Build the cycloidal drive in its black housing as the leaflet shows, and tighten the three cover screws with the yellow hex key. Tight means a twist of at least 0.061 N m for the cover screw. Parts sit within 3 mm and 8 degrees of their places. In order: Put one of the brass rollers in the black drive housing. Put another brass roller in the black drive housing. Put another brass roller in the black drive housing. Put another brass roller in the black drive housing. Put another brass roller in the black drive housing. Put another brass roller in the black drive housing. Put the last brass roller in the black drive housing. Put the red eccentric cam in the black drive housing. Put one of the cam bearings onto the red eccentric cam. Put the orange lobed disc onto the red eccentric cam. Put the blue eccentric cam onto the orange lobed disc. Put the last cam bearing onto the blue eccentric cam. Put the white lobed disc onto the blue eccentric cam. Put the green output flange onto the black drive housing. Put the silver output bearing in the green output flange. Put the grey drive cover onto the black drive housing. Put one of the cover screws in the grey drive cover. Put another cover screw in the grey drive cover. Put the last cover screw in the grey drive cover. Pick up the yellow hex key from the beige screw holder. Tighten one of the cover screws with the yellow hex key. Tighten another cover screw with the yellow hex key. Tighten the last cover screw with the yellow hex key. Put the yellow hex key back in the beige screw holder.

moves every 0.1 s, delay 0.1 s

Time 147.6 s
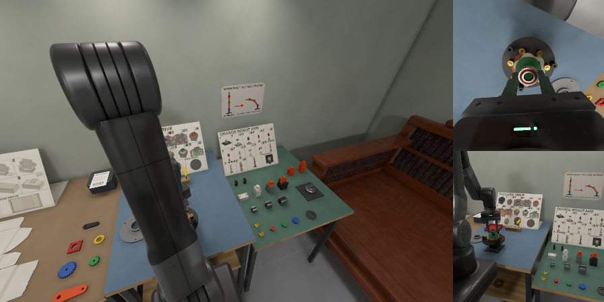C536 R451655354500600500428500431041e461517308

R500505500
R500505499
R501505499
R501505499
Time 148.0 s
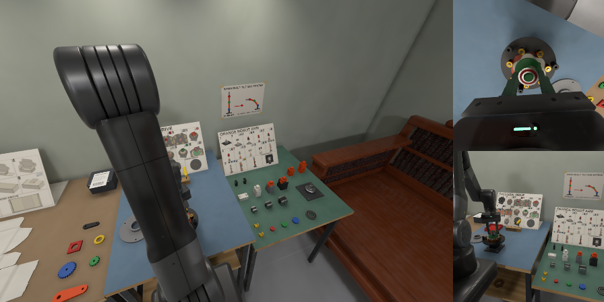C536 R451658354500600500428500431041e460518311

R500505500
R500505500
R500505500
R501504499
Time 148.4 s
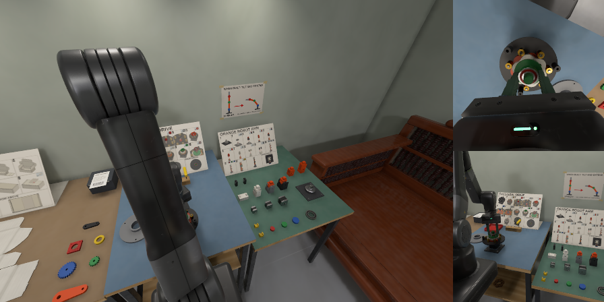C536 R451660354500600500428500431041e458519313

hold
hold
R500499500
hold
hold
